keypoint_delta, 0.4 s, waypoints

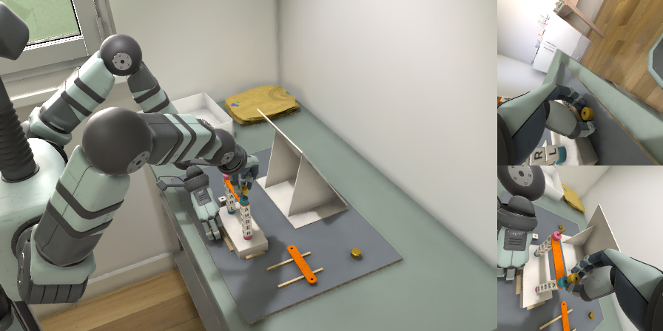R -60 677 859, 2 100 0, 44 -1 90, 16, tips 13 24 104, 20 52 105, 5 52 105, -8 35 51. L -156 846 908, 16 98 6, -35 0 94, 34, tips 12 -16 104, 20 -63 105, 5 -63 105, -8 -34 55. Base. Camera 1629, -4 58 81, 100 7 0

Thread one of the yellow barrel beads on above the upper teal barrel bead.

R500515500507501513494501487t500503499i499498500m500498499r500499501 L500501500498499505501499496t500500500i500499500m500500500r500499500 B500500500
